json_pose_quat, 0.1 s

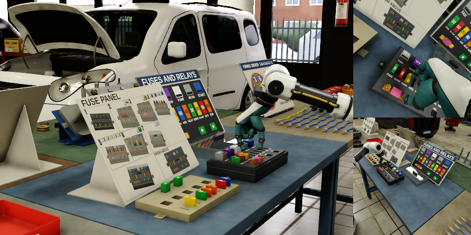R 478 -540 91, -17 10 -98, 86 -48 -20, 26, tips 15 19 124, 15 77 126, 6 43 74, -10 40 66, -21 39 60. Base. Camera 590 918 457, 8 -98 -19, -100 -8 1
{"arm": {"position": [0.478, -0.540, 0.091], "rotation": [0.085, -0.857, -0.505, 0.048], "gripper": 0.026, "thumb": [0.015, 0.019, 0.124], "index": [0.015, 0.077, 0.126], "middle": [0.006, 0.043, 0.074], "ring": [-0.010, 0.040, 0.066], "little": [-0.021, 0.039, 0.060]}, "base": [0.000, 0.000, 0.000]}

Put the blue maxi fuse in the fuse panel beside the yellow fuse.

{"arm": {"position": [0.479, -0.536, 0.092], "rotation": [0.085, -0.858, -0.505, 0.047], "gripper": 0.025, "thumb": [0.015, 0.020, 0.124], "index": [0.015, 0.075, 0.126], "little": [-0.021, 0.039, 0.059]}}
